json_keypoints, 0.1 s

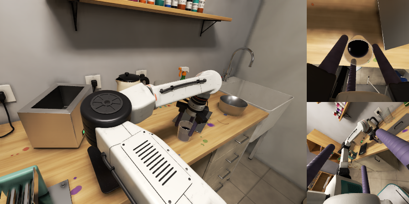R 395 -78 366, 33 94 -7, 94 -33 -6, 116. L 587 330 68, 10 14 -99, 87 -49 2, 71. Camera 14 412 490, 87 13 -48, 19 -98 9
{"right": {"points": [354.9, -190.5, 375.0, 330.6, -54.8, 370.4, 458.5, -100.2, 362.5]}, "left": {"points": [575.0, 313.5, 186.0, 626.3, 308.1, 68.5, 547.2, 352.2, 66.9]}}

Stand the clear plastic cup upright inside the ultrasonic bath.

{"right": {"points": [354.9, -190.5, 375.0, 330.6, -54.8, 370.4, 458.5, -100.3, 362.6]}, "left": {"points": [574.6, 313.4, 187.0, 621.8, 310.4, 69.4, 550.9, 350.0, 68.0]}}
